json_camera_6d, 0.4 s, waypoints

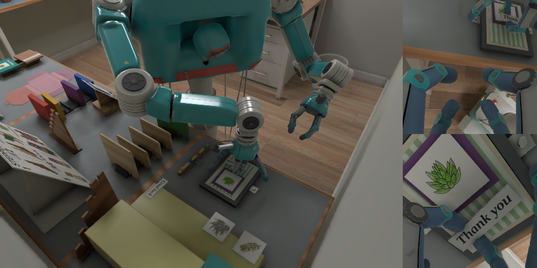R 123 103 837, 1 72 69, 55 -58 60, 16, tips 0 -15 110, 79 0 120, 0 14 111, -79 0 120. L 301 -4 854, -53 84 9, -76 -43 -50, 39, tips 0 26 123, 26 0 123, 0 -26 123, -27 0 123. Camera 691, -3 -73 -68
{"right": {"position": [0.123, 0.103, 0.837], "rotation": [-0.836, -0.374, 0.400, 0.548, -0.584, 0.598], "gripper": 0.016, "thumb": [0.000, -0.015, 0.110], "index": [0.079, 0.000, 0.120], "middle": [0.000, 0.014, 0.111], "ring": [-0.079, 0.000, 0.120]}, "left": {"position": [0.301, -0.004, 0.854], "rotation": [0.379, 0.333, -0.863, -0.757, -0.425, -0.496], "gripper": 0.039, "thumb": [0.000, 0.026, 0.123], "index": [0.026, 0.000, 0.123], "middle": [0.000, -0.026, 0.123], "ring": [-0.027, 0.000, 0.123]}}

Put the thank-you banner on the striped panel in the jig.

{"right": {"position": [0.130, 0.102, 0.841], "rotation": [-0.796, -0.411, 0.444, 0.605, -0.553, 0.572], "gripper": 0.001, "thumb": [0.000, -0.012, 0.109], "index": [0.079, 0.000, 0.120], "middle": [0.000, 0.009, 0.108], "ring": [-0.079, 0.000, 0.120]}, "left": {"position": [0.301, -0.004, 0.854], "rotation": [0.379, 0.333, -0.863, -0.757, -0.425, -0.496], "gripper": 0.039, "thumb": [0.000, 0.027, 0.123], "index": [0.026, 0.000, 0.123], "middle": [0.000, -0.027, 0.123], "ring": [-0.027, 0.000, 0.123]}}
